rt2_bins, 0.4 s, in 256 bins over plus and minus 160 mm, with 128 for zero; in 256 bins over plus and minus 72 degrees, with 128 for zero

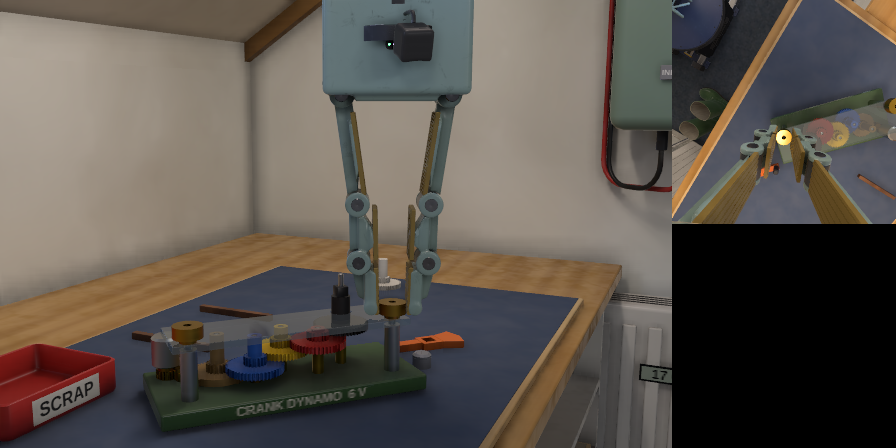R 809 -163 103, 0 0 -100, 91 42 0, 23. Camera 570 426 259, 44 -88 -16, -89 -45 0

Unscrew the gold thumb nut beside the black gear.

0 128 128 127 128 128 190 235
